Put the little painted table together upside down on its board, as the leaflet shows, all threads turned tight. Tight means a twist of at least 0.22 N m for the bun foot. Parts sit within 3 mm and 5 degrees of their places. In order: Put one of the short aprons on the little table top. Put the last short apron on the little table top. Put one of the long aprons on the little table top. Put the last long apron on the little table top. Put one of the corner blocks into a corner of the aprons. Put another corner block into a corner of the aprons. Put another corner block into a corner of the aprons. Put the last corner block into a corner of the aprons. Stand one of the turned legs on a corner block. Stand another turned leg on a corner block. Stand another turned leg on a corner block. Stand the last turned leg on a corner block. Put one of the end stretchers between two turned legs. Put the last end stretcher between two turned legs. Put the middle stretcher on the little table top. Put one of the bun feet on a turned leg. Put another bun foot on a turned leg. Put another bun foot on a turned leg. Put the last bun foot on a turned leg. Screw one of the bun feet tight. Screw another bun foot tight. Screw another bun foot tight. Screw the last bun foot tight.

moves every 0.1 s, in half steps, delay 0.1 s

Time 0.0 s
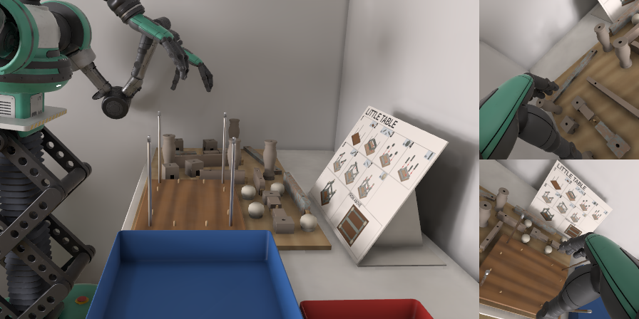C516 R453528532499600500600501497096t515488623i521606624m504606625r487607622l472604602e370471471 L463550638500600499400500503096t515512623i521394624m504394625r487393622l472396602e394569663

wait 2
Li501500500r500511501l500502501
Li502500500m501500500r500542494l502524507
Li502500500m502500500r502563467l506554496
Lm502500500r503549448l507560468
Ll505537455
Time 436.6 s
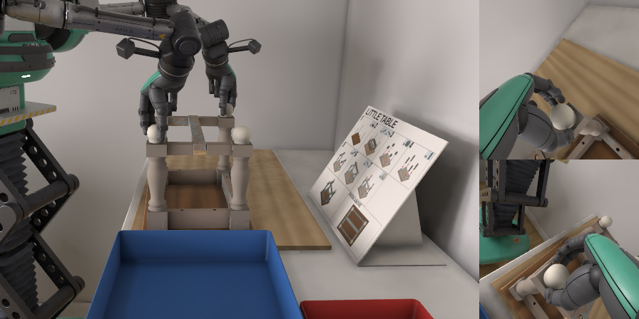C516 R459552482500600501438499578043t515518625i524576626m507576626r490540566l479539560e399494433 L494553560500600500489500401043t515482624i523424626m506424625r490460566l478461560e443487605

R501500497496410500500 L497498497501412502500e506498438
R502498499496458500500 L499496498501458502500
hold
hold
L497500499
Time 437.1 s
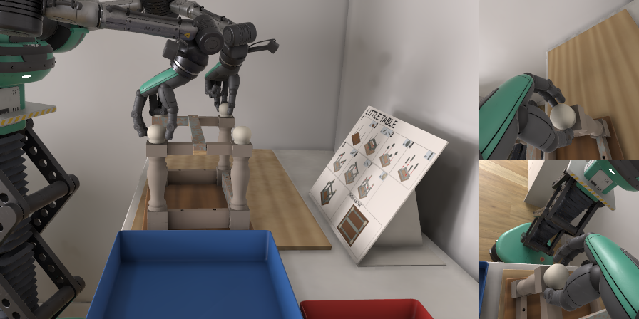C516 R460552481499600501407499537043t515518625i524576626m507576626r490540566l479539560e409494445 L494553559500600501539501408043t515482624i523424626m506424625r490460566l478461560e445485592

hold
Rt500504500i500496500m500496500 Lt500497500i500504500m500504500
Rt500506500i500494500m500494500 Lt500496500i500506500m500505500
R498498501500502500500t500506500i500494500m500494500 L500500500500502500500t500496500i500506500m500505500
R498498501500506500500t500505500i500495500m500499500 L500498500500506500500t500501500i500505500m500505500
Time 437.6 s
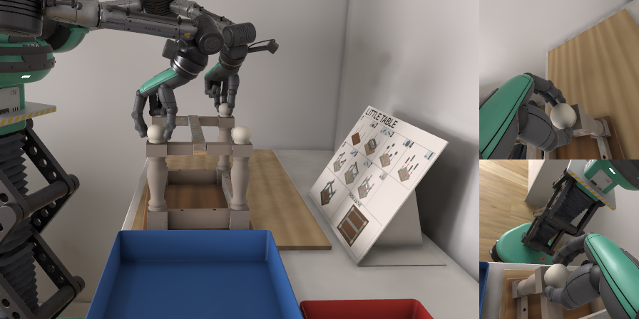C516 R460552481499600500407500538035t515521625i524571626m507572626r490540566l479539560e409494445 L494553559500600501539501408036t515480624i523429626m506428625r490460566l478461560e445485592

R500500500500512500500t500505499i500499500m500497499 L498498501500512500500t500496499i500502499m500501499r500500499
R500500500500524500500t501511498i499497499m499495498r500500498l500500498 L500498500499524498500t500490498i500504498m500503498r500500497l501499498
R498500501500542500500t501513496i499496498m499493497r500500497 L500500500499542498500t501485497i499506498m500504498
R498498501500574500500t501512497i499495499r500500497l501500497e461498445 L501498502500574500500r500500497l501500497e492470539
R497498503502600499500t501514497i499493499m500491498r500500497 L501498502500600500500i499507499m500505499r500500497l501500497
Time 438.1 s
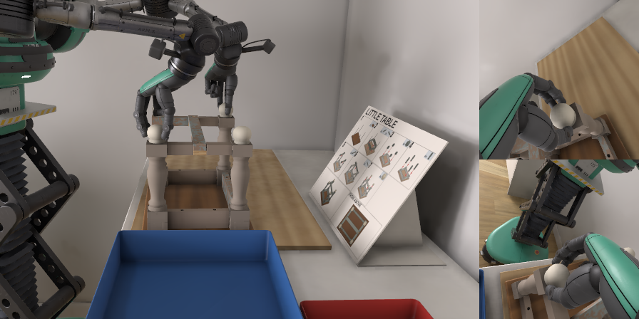C516 R460552482499600500420500560032t515523624i524569625m506571625r490540564l479539558e407495442 L494553559500600500514500401032t516478624i524430625m506430624r490460564l479460558e444483595

R497496503502612499500t501514497r500500497l501500498e429494418 L499498503499610498500e479464569
R500496504502614499500t501515497i499492498r500500497l500500498 L501498502499612498500r500500497l500500498
R502496504502614499500i499493498r500500497l500500498e418482432 L503498503499614498500l500500498e467480586
R502496504501612497500m500491497l500500498 L503498501500612500500r500499497l500500498e464502594
R504496505503604497500r500501497l500501498 L503498501499602498500
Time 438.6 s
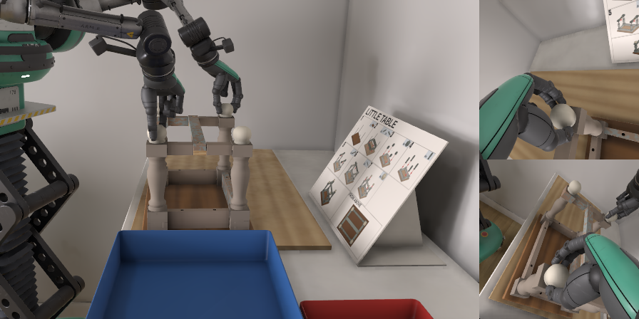C516 R459552482499600499509501600032t515523624i524569625m506571626r491540559l479540554e389493423 L494553560500600500423500436032t516478624i523431625m506431625r490460559l479460554e438475613

R504496505504596498500 L503498503499594498500t499487498r500499498l500499498
R504494505502586499500e465446490 L503498503499586498500
R504494505502578499500t501516496r499501499l500501499 L505498502499576498500e465536562
R503496505502572499500e489454505 L505498502499570498500r500499499l500499499
R503496505503572501500e499488503 L505498502500572500500
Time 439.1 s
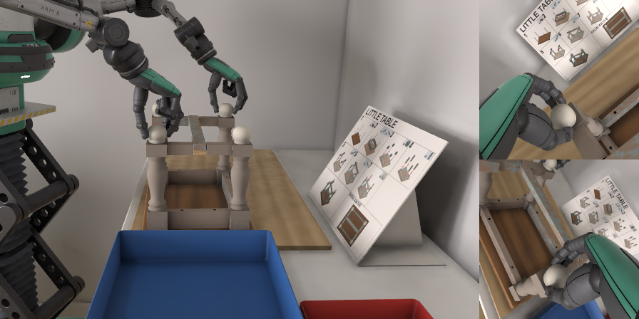C516 R460552482499600499578501562032t515522625i524568625m506570626r490541557l478541552e377482418 L494553559500600501401500512032t515478624i524431625m506431625r490459557l478459552e429481633

R503496503503576501500r500502499l500501499e505520497 L505498502498576501500
R505496502500582500500e521534503 L504498500498578501500t500486497r499499499
R504496500500584500500 L505498502498580501500
R504496500500582500500 L505498502498578501500e504534505
R504496500500580500500 L505498502497578499500
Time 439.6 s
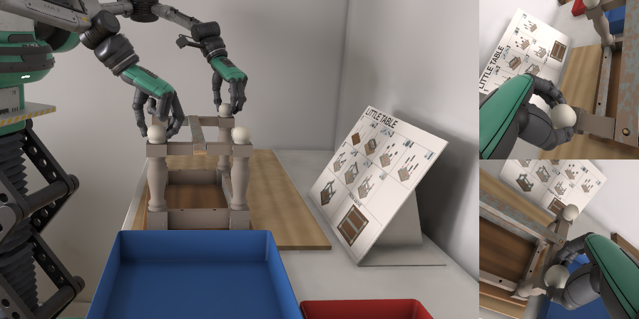C516 R460552482500600501600500496032t514522624i524568625m506570626r490543556l478542551e380484419 L494553559500600501432499574032t516478624i524431625m506431625r490457556l478459551e424486640

R504498500499586503500 L504496500497584499500e521556484
R505498497499594503500t504517496i499495499 L504496500498592501500
R505498497499602503500e573496568 L504498500497600503500
R503498497499610503500e570490576 L503498497498608501500
R503498497499614503500 L501498497498612501500t497488497i499509498
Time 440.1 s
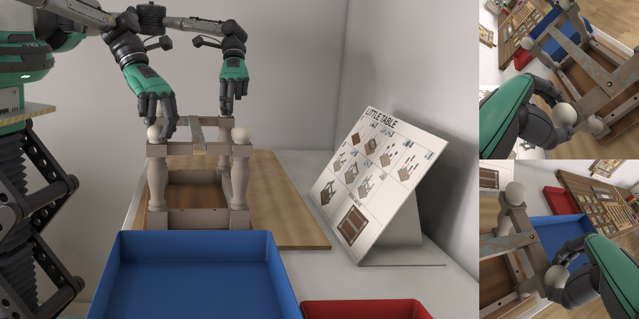C516 R461552482500600501564500423032t515522625i524568625m506570625r490543556l478542551e395482431 L494553559501600501509499600032t517477624i524429625m506431625r489457556l478459551e431496633

R502500495499616503500e554498574 L501498497499614503500
R500500496499596503500e538488564 L498498496499592503500
R499500498499552503500 L498498496499550503500
hold
R500498500
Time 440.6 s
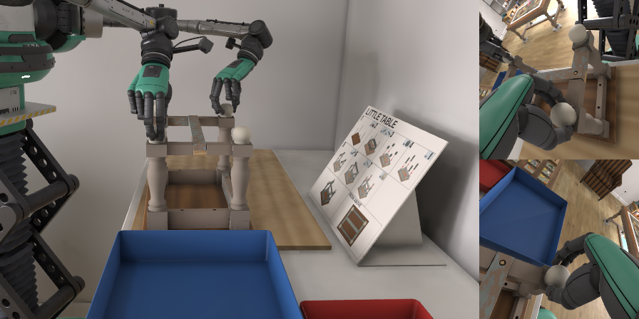C516 R461552482501600500495500400031t515522624i524568625m506570625r490543556l478542551e407481447 L494553559501600500574500567032t515477624i524429625m506430625r489457556l478459551e442499612

hold
Rt502509499i500497500m500496499 L501498497501498502500t499493499i499505499m500503499
R500500500501496502500t500501500i500499500m500499500 L501498497501494502500t500499500i500501500m500501500
R500500500501472502500t500499500i500501500m500501500e491488489 L502498499500472500500t500501500i500499500m500499500
R501500502501428502500t500499500i500502500m500501500 L503498501500428500500t500501500i500498500m500498500
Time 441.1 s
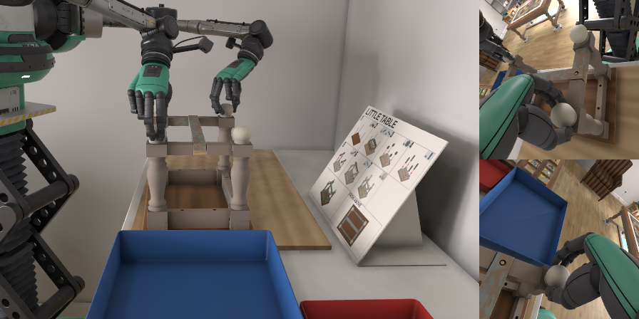C516 R461552482501600500498500400033t515521625i524568625m506571626r490543556l478542551e407481447 L494553559500600500571500570034t515478624i524429626m506430625r489457556l478459551e442499612

R500498504500396500500t500498500i500503500m500502500e454476444 L501498502500394500500t500501500i500498500m500497500e449492605
R494498505498384501500t500498500i500503500m500503500 L497498503498382501500t500502500i500498500m500497500
R492498506498386501500t499497500i500505500m500504500r500499502l500499501e433490425 L497496503498386501500t500503500i500498500m500497500
R495498503500396500500i500505500r500498506l501498505e434500433 L498496501498396501500r500502502l501501502
R496500502500404500500t500499500r500499504l500499503 L499500498498406501500m500498500r500502506l500501503
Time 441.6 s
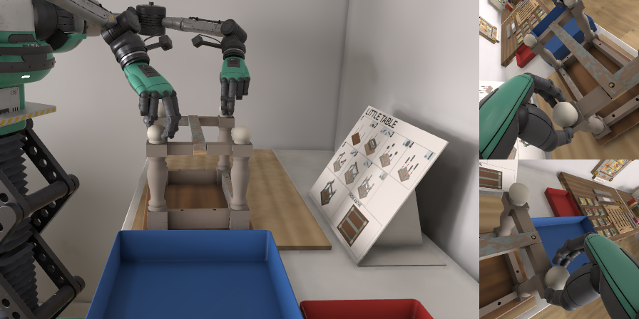C516 R461552483500600500579500439042t515517625i524573625m506575626r490542557l478542552e395476433 L495553559500600501486499599040t515481624i524425626m506426625r489457556l478459551e431497634

R496500502500410500500r500497504l501498505 L500500500498412501500i499500500r500500505l501503504
R496500502500414500500t500501500r500498504l500499504e441514454 L501500502500416500500r500500503l501501505e477478517
R497500499501418497500 L501498502499418498500r500500502
R497500499501422497500l500500502 L500498500499420498500r500500502l500499503
R497502497500424500500r500501502 L498500501500422500500r500500502l500500502
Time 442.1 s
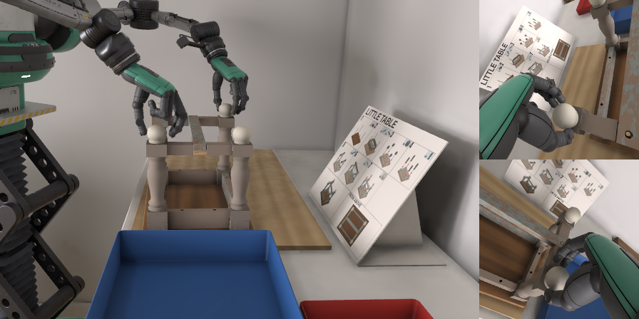C516 R460552483500600500599500514043t515517625i524576625m506576626r490539564l478539558e380479420 L495553559500600500420500560042t515482624i523425626m506424625r490459562l479461557e424492641

R498502496500426500500 L501500502500424500500r500500502
R501500497500428500500 L501500502500424500500r500500502
R501500497500428500500 L500500500500426500500
R498500496500426500500 L500500500501426502500r500501501
R497502495500420500500 L500500500501418502500r500501501
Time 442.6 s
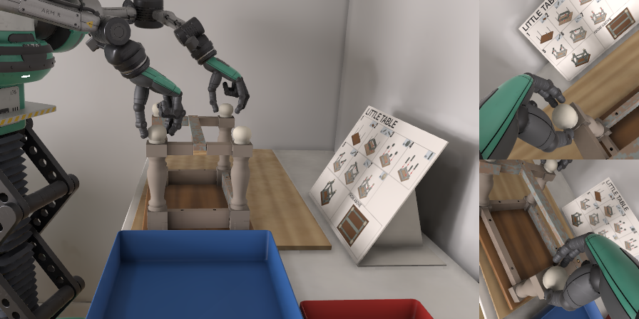C516 R460552483499600500568501573043t515518625i524576625m506576626r490540566l478539559e377484417 L494553560501600500400501496042t515482624i523425626m506424625r490459565l478461559e429491636

R498502496500408500500 L497500499501408502500e545488431
R499502498498398501500 L498502501501398502500
R499502498497390499500 L500502500501390502500
R499502498500384500500e579516562 L497502499502384504500e540508405
R499500498500380500500 L495502498500382504500e532486402
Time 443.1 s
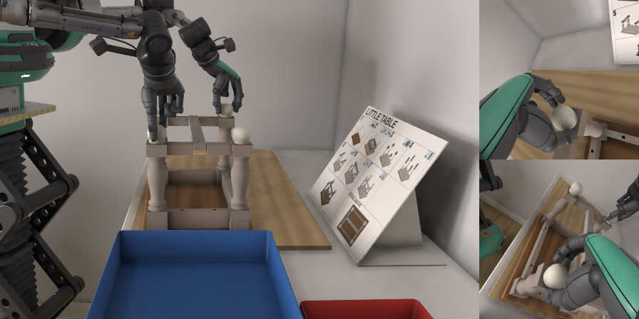C516 R459552482500600500485500599043t515518625i524576625m506576626r490540566l478539559e389494423 L494553560501600499441500420043t515482624i523425626m506424625r490460566l478461559e440490618

R501500497497380499500 L494502496500380504500e521460398
R500502496496380500500 L497500497502380504500e513464399
R500498496496394502500 L498494496501396502500e507480420
R499498498496438502500 L498496496500440500500
L497498499500480500500
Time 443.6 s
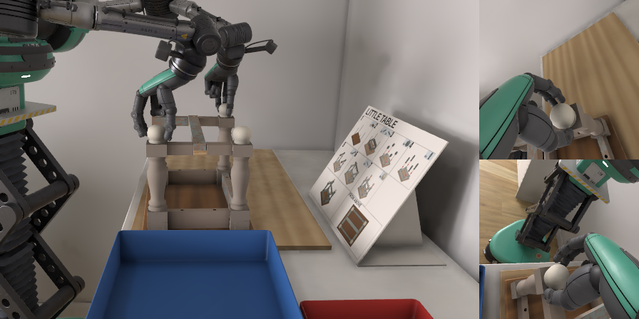C516 R460552481499600502409499540043t515518625i524576625m506576626r490540566l478539559e407495443 L494553559501600500536500407043t515482624i523425626m506424625r490460566l478461559e445484594

hold
hold
hold
Rt500502500i500499500m500498500 Lt500499500i500502500m500501500
R500500500500502500500t500506500i500495500m500494500 L501500502500502500500t500495500i500506500m500505500
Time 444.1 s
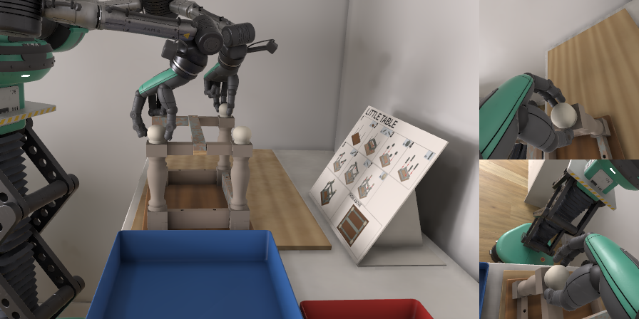C516 R459552481499600500407499538043t515518625i524576625m506576626r490540566l478539559e409494445 L493553559500600500539500408042t515482624i523425626m506424625r490460566l478461559e445485592

R500500500500506500500t500507500 L500500500500506500500
R500498500500510500500t500506500i500495500m500494500 L500498500500510500500t500496500i500506500m500505500
R498498501500522500500t500503499i500499500m500498499 L498498501500522500500t500501500i500502500m500502500
R498500501499540498500t501508498i500498499m500495498r500500499l501500499 L498500501500540500500t500495499i500504499m500502499
R498500501499572498500t502514496i499496498m500493497r500500497l501500497e465500448 L500500500500570500500t500489498i499506499m500503499r500500497l501500498e489472534
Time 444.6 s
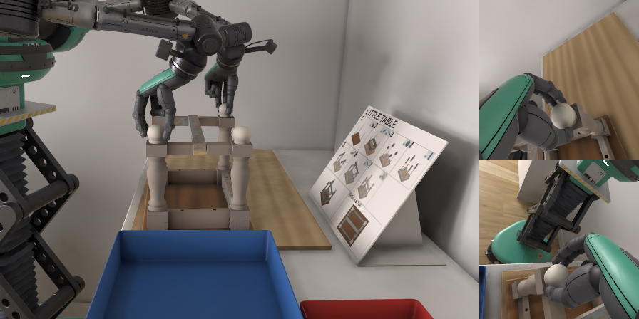C516 R460552481499600500413499549034t514522625i524570625m506572626r490540566l478539559e408495444 L494553559500600500527500404035t515480625i524430626m506430625r490460566l478461559e444484593

R499498503502598499500t502516496i499494498m500492497 L501498502499598498500t501487497i499506498m500504498
R499498503502612499500i499494499r500500497l501500497e433496421 L501496502499610498500t501490498m500503499r500500497l501499497
R499496503502614499500t501514497m499491497r500500497 L501496502499612498500t501489498m500504499r500500497e473470576
R500496504502614499500l500500498 L501496502499612498500t500487498i500507499l501500498
R502496504504614498500r500500497l500500498e420478440 L501496502500612500500m500505499r500500497l500500498e465504596
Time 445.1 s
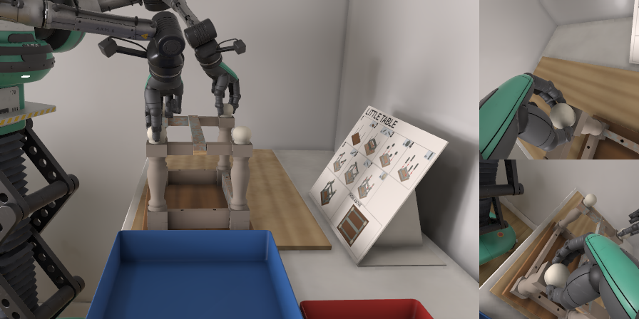C516 R459552482499600499486501599032t515524624i524570625m506572625r490540561l479539555e394494427 L494553560500600500440500420033t515478624i523430625m506430625r490460562l479460556e440476608

R503494505503606497500t501512497i500496499m500493498l500500498 L503496501502604499500l500500498
R503494505501596497500t500513497i499495499m500492498r500501497l500501498 L505496502499596498500i499508498r500499497l500500498
R504494505502588499500t500515497e467448491 L504496500499588498500t501487497l500499498
R504494505504580498500i499495499l500501499 L503496501499578498500e462532566
R502494504502574499500r499501499l500501499e488458503 L503496501497574499500t501488498i499506499m500503499r500499498l500499498
